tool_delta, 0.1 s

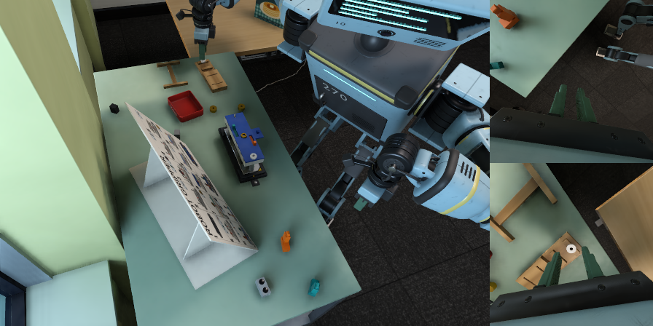R -88 819 1095, -1 100 -1, 6 1 100, 38. L 374 745 426, 0 100 0, 64 0 77, 19. Base. Camera 874, 7 81 58, 100 -9 0

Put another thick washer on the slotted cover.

R499499519500500500500 L500500500 B500500500
